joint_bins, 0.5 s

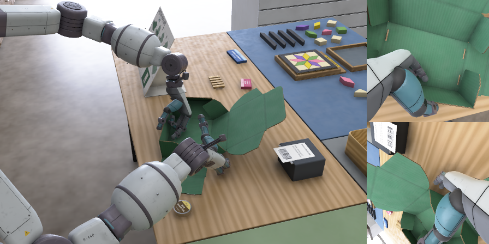R joints 38 38 -24 95 69 -50 119, 780 -175 113, 43 90 -2, 35 -19 -92, 119, tips 21 -42 132, 30 157 133, 6 158 134. L joints 90 28 -96 74 101 -69 54, 686 17 45, -72 -37 -59, -64 3 77, 37, tips 22 -17 153, 22 -96 154, 9 -54 93. Torso joints 523. Base. Camera 301 -1141 941, 29 76 -58, 92 -38 -4

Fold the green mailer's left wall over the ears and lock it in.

136 120 114 127 107 137 117 255 128 128 128 128 128 128 128 128 127 128 128 128 129 128 128 129 123 129 129 128 128 128 128 128 128 128 128 128 128 128
